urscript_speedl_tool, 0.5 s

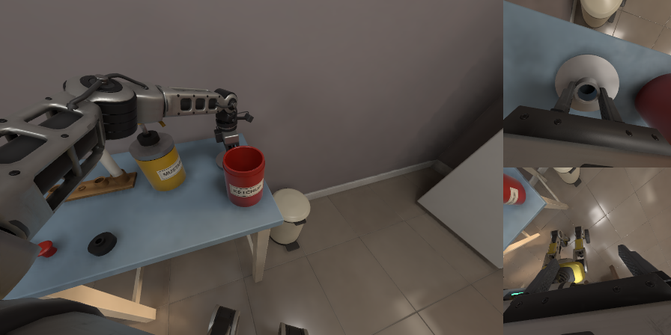R 254 69 59, 0 100 0, 99 0 -14, 110. L -81 413 494, 0 100 0, 33 0 -94, 42. Base. Camera 444, 0 70 72, 100 0 0

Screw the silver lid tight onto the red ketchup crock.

speedl(in_tool([0.000, 0.000, 0.000, 0.00, 0.00, 0.00]), a=5) # right
rq_move(0) # right
speedl(in_tool([0.000, 0.014, -0.169, 0.00, 0.00, 0.17]), a=5) # left
rq_move(191) # left
set_base([0.000, 0.000, 0.000])
